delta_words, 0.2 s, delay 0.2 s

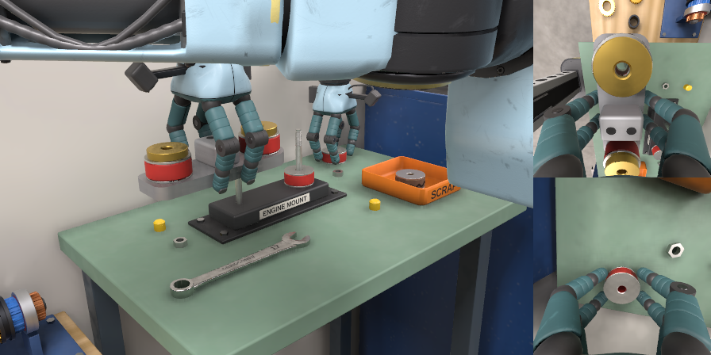R 119 326 1018, 0 100 0, -59 0 -81, 38, tips 19 -26 131, 19 28 131, -19 27 132, -19 -27 131. L -62 199 573, 0 100 0, -63 0 77, 46, tips 19 30 130, 19 -32 131, -19 -32 131, -19 31 130. Base. Camera 346, -1 35 94, 100 4 0

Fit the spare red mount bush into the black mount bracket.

R right 0 close 23t500508500i500492500m500496500r500503500 L up 2 close 15t500462484i501557461m500557460r501445463 B500500500
